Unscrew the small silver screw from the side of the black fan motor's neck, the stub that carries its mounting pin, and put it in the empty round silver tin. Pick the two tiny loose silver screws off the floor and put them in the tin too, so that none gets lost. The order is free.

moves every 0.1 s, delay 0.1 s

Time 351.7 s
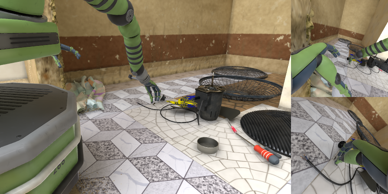C519 R515604535512599495564496576023t523554644i523590644m506594644e481482450 L407535501575564484461524411118t515527641i523390644m506390644e315423483

R504503506506508507500
R504503506506508506500
R503503505505506505500
R502503503504504503500
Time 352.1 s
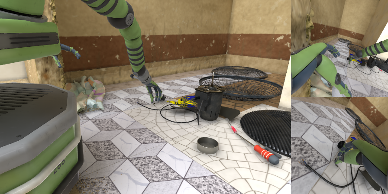C519 R515605537505600499570497572023t523554644i523590644m506594644e481485449 L407535501575564484461524411118t515527641i523390644m506390644e315423483

R501505501
R500507500
R500507500
R500505500
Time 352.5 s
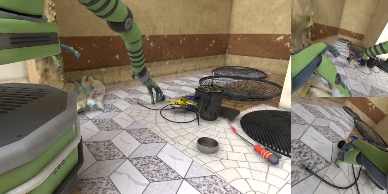C519 R516607538503600502572496569023t523554644i523590644m506594644e480489448 L407535501575564484461524411118t515527641i523390644m506390644e315423483

hold
R500501499
hold
hold
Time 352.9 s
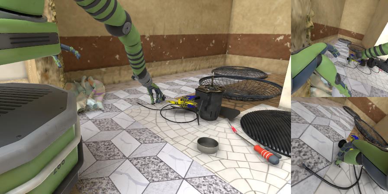C519 R516608538503600503572496569023t523554644i523590644m506594644e479492447 L407535501575564484461524411118t515527641i523390644m506390644e315423483

hold
hold
Rt500501500
Rt499500500i500493500
